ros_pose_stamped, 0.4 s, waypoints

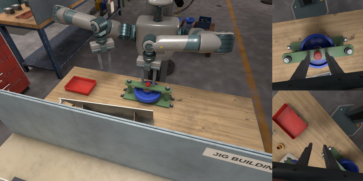R 435 -284 186, 0 0 -100, -51 86 0, 40. L 490 -10 135, 0 0 -100, 11 99 0, 56. Base. Camera 1251 54 813, -70 -13 -70, -17 99 -1
right_pose: {position: {x: 0.4347, y: -0.2836, z: 0.1855}, orientation: {x: -0.267, y: 0.964, z: -0.001, w: 0.000}}
right_gripper: {position: 0.0400}
left_pose: {position: {x: 0.4903, y: -0.0101, z: 0.1350}, orientation: {x: -0.057, y: -0.998, z: -0.002, w: 0.001}}
left_gripper: {position: 0.0560}
base: {forward: 0.0000, left: 0.0000, turn_left: 0.000}

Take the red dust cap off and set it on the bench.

right_pose: {position: {x: 0.4345, y: -0.2836, z: 0.1856}, orientation: {x: -0.267, y: 0.964, z: -0.001, w: 0.000}}
left_pose: {position: {x: 0.4902, y: -0.0094, z: 0.1231}, orientation: {x: -0.057, y: -0.998, z: -0.001, w: 0.000}}
base: {forward: -0.0001, left: 0.0001, turn_left: 0.000}
